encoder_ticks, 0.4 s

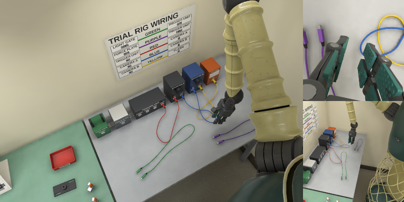R joints 136 50 -47 131 -53 22 -35, 258 -585 85, 17 7 -98, 39 -92 0, 29. Torso joints 830. Base. Camera 300 115 1264, 25 -49 -83, -93 -35 -7
3595,2618,1517,3534,1441,2301,1647,29,830,0,0,2048

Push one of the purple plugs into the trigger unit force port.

3508,2595,1537,3566,1402,2366,1512,29,830,0,0,2048
